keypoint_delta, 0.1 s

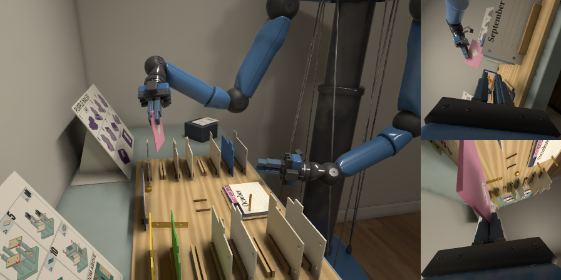R -163 251 820, 9 58 -81, 99 -12 3, 6. L 170 416 854, -99 -8 10, -7 99 10, 16. Base. Camera 489, 0 36 93, 100 -1 0

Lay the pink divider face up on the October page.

R514473477512491493499489492 L497477477500480508506481511 B500500500
